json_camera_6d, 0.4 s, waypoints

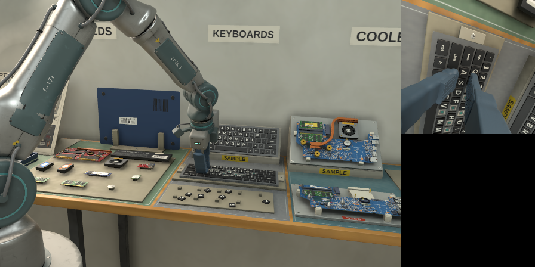R 10 98 1105, 4 83 55, 21 -55 81, 18. Base. Camera 427, 2 -96 -27
{"arm": {"position": [0.010, 0.098, 1.105], "rotation": [-0.976, -0.082, 0.202, 0.213, -0.548, 0.809], "gripper": 0.018}, "base": [0.000, 0.000, 0.000]}

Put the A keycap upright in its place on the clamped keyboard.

{"arm": {"position": [0.009, 0.097, 1.103], "rotation": [-0.976, -0.077, 0.203, 0.211, -0.544, 0.812], "gripper": 0.018}, "base": [0.000, 0.000, 0.000]}
